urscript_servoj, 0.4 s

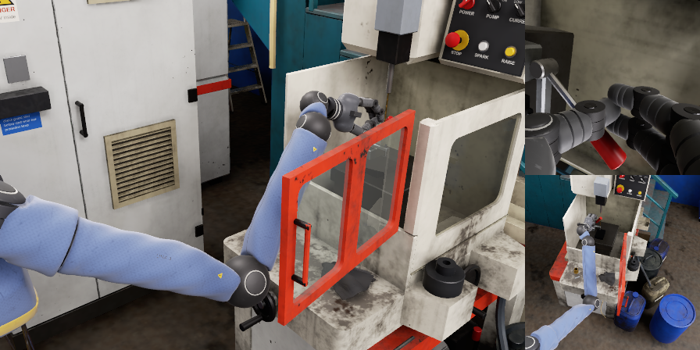R joints 57 24 -19 85 -27 -65 42, 1159 -339 1194, 93 -12 -35, 36 12 92, 0, tips 0 -4 174, 15 5 176, -15 4 177. Torso joints 644. Camera -129 -1199 1756, 62 65 -45, 73 -69 1
servoj([0.9886, 0.4250, -0.3322, 1.4844, -0.4708, -1.1262, 0.7369])
rq_move(255)
set_thumb([0.000, -0.004, 0.174])
set_index([0.015, 0.005, 0.176])
set_middle([-0.015, 0.004, 0.177])
set_torso([0.644])

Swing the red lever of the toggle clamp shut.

servoj([0.8782, 0.4218, -0.1894, 1.6979, -0.6190, -1.1242, 0.7952])
set_thumb([0.000, 0.009, 0.167])
set_index([0.015, -0.005, 0.171])
set_middle([-0.015, -0.007, 0.171])
